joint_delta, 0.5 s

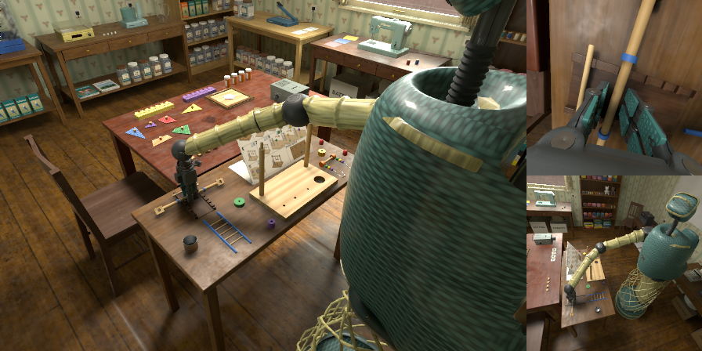R joints 76 3 72 47 -88 -66 -38, 902 83 28, 0 0 -100, -100 9 0, 30. Torso joints 803. Base. Camera -87 604 977, 56 -55 -62, -70 -72 0

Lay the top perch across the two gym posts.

R496499503495497500498470 B500500500
